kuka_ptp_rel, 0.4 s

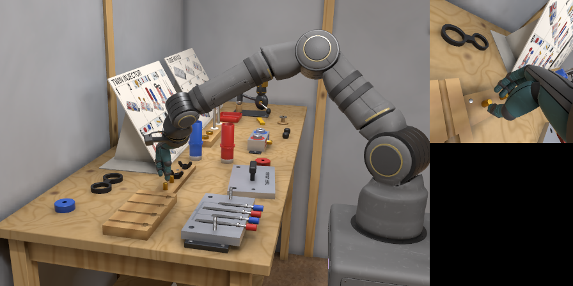R joints 31 41 39 89 -71 55 94, 584 -105 53, 0 0 -100, 57 -82 0, 22, tips 12 22 104, 20 57 105, 6 57 105. Torso joints 465. Base. Camera 218 947 476, 21 -93 -29, -97 -23 2

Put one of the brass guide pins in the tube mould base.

PTP_REL {A1 -1.07, A2 1.61, A3 -1.63, A4 0.81, A5 -1.96, A6 -1.56, A7 2.64}
GRIP(21.9)
